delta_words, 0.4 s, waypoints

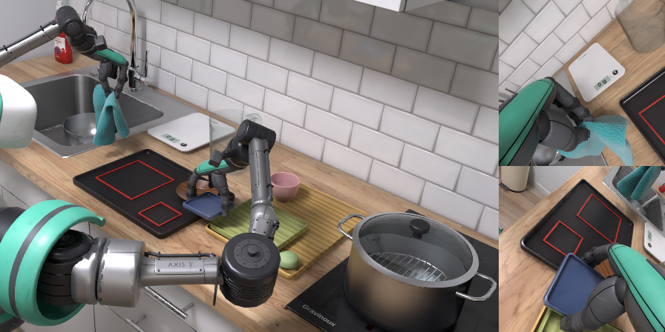R -30 722 1119, 1 100 -7, -78 5 63, 84, tips 15 -1 125, 23 98 125, 6 98 125, -10 42 56, -22 41 51. L -299 595 1418, 0 100 0, -72 0 -70, 2, tips 9 -34 124, 23 -49 125, 5 -54 125, -10 -43 56, -22 -42 51. Base. Camera 779, 4 48 88, 100 -8 0

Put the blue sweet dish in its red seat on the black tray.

R left 93 away 13 tipnear 3 close 15t501509501i499494501m500497500l500500500 L right 0 cw 1 close 2t508476492i497509496m500512494r500500500l501501501 B500500500
